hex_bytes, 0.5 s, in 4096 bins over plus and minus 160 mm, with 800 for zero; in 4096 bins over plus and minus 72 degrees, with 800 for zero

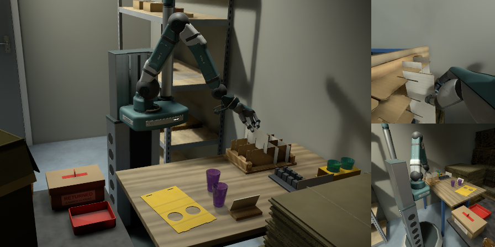R 338 607 1633, 36 70 -61, 86 0 51, 0, tips 16 39 124, 21 53 125, 4 52 125. Base. Camera 760, 1 34 94, 100 -4 0

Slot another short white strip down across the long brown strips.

99F7F699F800800800FFF7F18087FC800800800800800800800800800
